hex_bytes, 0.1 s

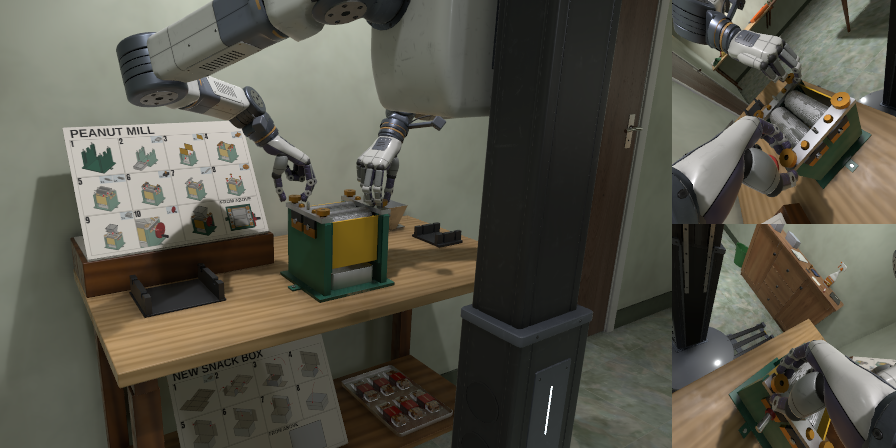R 105 282 1182, -1 100 1, -57 0 -82, 30, tips 15 24 124, 24 69 125, 6 70 125, -10 41 65, -22 40 58. L -93 282 1212, -1 100 -1, -96 -1 -27, 32, tips 15 -24 124, 23 -71 126, 6 -70 126, -10 -40 66, -21 -39 59. Base. Camera 1261, 0 28 96, 100 -1 0

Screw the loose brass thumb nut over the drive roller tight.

7FD7FB7FB81380D5E9AEB80080080080080080080080080080080081780080080080C8028098028045F3AB6800800800800800800800800800800800800800800800800800800
